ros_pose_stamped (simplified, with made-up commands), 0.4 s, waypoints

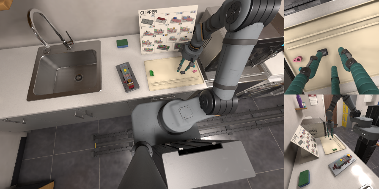R 418 -193 83, 0 1 -100, -45 89 1, 50. Base. Camera -5 160 766, 36 -5 -93, -15 -99 0
pose: {position: {x: 0.4184, y: -0.1926, z: 0.0827}, orientation: {x: -0.230, y: 0.973, z: 0.004, w: 0.002}}
gripper: {position: 0.0496}
base: {forward: 0.0000, left: 0.0000, turn_left: 0.000}

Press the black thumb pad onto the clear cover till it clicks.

pose: {position: {x: 0.4156, y: -0.2246, z: 0.0447}, orientation: {x: -0.260, y: 0.966, z: 0.000, w: 0.000}}
base: {forward: -0.0001, left: -0.0008, turn_left: 0.000}
